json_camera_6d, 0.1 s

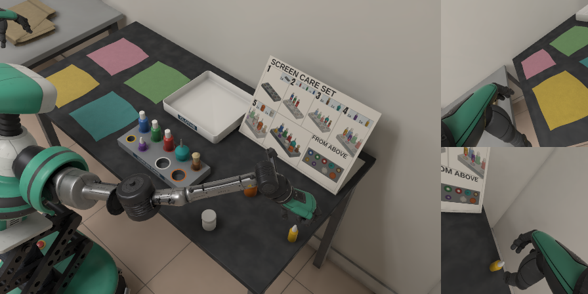R 214 195 1161, -1 66 75, 100 3 -2, 47, tips 15 16 125, 23 78 126, 6 78 126, -10 40 66, -21 39 59. L -768 -412 1568, -1 66 75, -56 62 -55, 96, tips 15 12 123, 21 -106 124, 4 -106 125, -13 -107 122, -28 -104 102. Base. Camera 1124, 1 -66 -75
{"right": {"position": [0.214, 0.195, 1.161], "rotation": [0.036, -0.746, 0.665, 0.999, 0.033, -0.017], "gripper": 0.047, "thumb": [0.015, 0.016, 0.125], "index": [0.023, 0.078, 0.126], "middle": [0.006, 0.078, 0.126], "ring": [-0.010, 0.040, 0.066], "little": [-0.021, 0.039, 0.059]}, "left": {"position": [-0.768, -0.412, 1.568], "rotation": [0.826, 0.426, -0.368, -0.563, 0.620, -0.547], "gripper": 0.096, "thumb": [0.015, 0.012, 0.123], "index": [0.021, -0.106, 0.124], "middle": [0.004, -0.106, 0.125], "ring": [-0.013, -0.107, 0.122], "little": [-0.028, -0.104, 0.102]}, "base": [0.000, 0.000, 0.000]}

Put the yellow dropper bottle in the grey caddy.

{"right": {"position": [0.214, 0.211, 1.180], "rotation": [0.037, -0.746, 0.665, 0.999, 0.032, -0.020], "gripper": 0.047, "thumb": [0.015, 0.015, 0.125], "index": [0.023, 0.078, 0.126], "middle": [0.006, 0.078, 0.126], "ring": [-0.010, 0.040, 0.066], "little": [-0.021, 0.039, 0.060]}, "left": {"position": [-0.767, -0.412, 1.569], "rotation": [0.826, 0.426, -0.368, -0.563, 0.619, -0.547], "gripper": 0.096, "thumb": [0.015, 0.012, 0.123], "index": [0.021, -0.106, 0.124], "middle": [0.004, -0.106, 0.125], "ring": [-0.013, -0.107, 0.122], "little": [-0.028, -0.104, 0.102]}, "base": [0.000, 0.000, 0.000]}
